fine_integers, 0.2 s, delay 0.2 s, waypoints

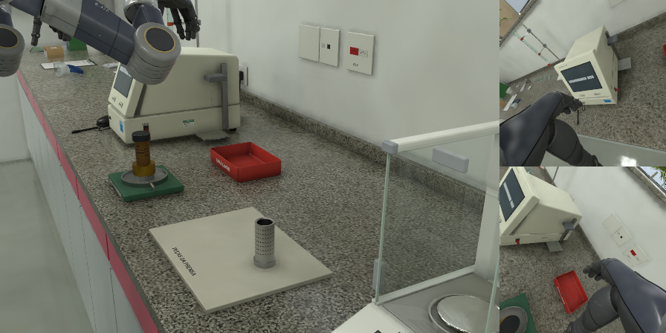R 512 -259 392, 0 0 -100, 100 0 0, 96, tips 15 -12 123, 21 106 124, 4 106 125, -13 107 122, -28 104 102. L 489 142 371, 0 0 -100, -100 0 0, 96, tips 15 12 123, 21 -106 124, 4 -106 125, -13 -107 122, -28 -104 102. Base. Camera -597 -1092 550, 82 45 -35, 48 -88 -1
51208,-25918,39167,-22198,-22200,-63,9600,1492,-1204,12306,2112,10564,12424,394,10632,12533,-1255,10668,12163,-2815,10435,10223,48894,14162,37117,-22184,22212,22,9600,1505,1199,12309,2110,-10566,12423,401,-10619,12530,-1254,-10691,12154,-2814,-10437,10222,0,0,0

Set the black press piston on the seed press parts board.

51636,-25953,38986,-22192,-22200,-24,9600,1492,-1200,12307,2112,10562,12425,393,10631,12533,-1256,10666,12164,-2816,10434,10224,49311,14137,36962,-22205,22222,30,9600,1505,1198,12309,2110,-10566,12423,401,-10620,12530,-1254,-10691,12154,-2814,-10437,10222,63,-7,3
